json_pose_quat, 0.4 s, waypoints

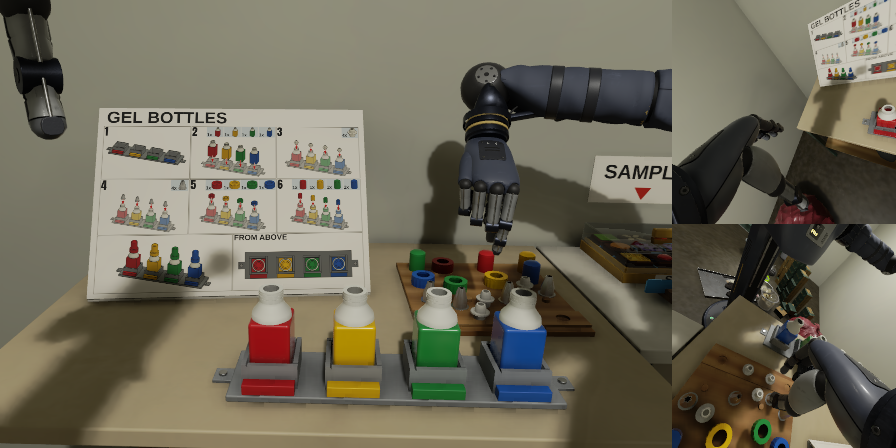R 476 -330 115, -1 0 -100, -56 83 1, 19, tips 15 23 125, 15 70 126, 6 43 74, -10 40 66, -21 39 60. L 523 226 323, 0 0 -100, -100 0 0, 96, tips 15 12 123, 21 -106 124, 4 -106 125, -13 -107 122, -28 -104 102. Base. Camera 201 323 351, 62 -72 -31, -75 -66 2
{"right": {"position": [0.476, -0.330, 0.115], "rotation": [0.004, 0.291, -0.957, -0.002], "gripper": 0.019, "thumb": [0.015, 0.023, 0.125], "index": [0.015, 0.070, 0.126], "middle": [0.006, 0.043, 0.074], "ring": [-0.010, 0.040, 0.066], "little": [-0.021, 0.039, 0.060]}, "left": {"position": [0.523, 0.226, 0.323], "rotation": [0.000, -0.707, 0.707, 0.000], "gripper": 0.096, "thumb": [0.015, 0.012, 0.123], "index": [0.021, -0.106, 0.124], "middle": [0.004, -0.106, 0.125], "ring": [-0.013, -0.107, 0.122], "little": [-0.028, -0.104, 0.102]}, "base": [0.000, 0.000, 0.000]}

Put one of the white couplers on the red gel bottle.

{"right": {"position": [0.482, -0.336, 0.076], "rotation": [0.003, 0.291, -0.957, 0.002], "gripper": 0.014, "thumb": [0.015, 0.027, 0.124], "index": [0.015, 0.067, 0.125], "middle": [0.006, 0.043, 0.075], "ring": [-0.011, 0.040, 0.066], "little": [-0.021, 0.040, 0.060]}, "left": {"position": [0.523, 0.227, 0.323]}}
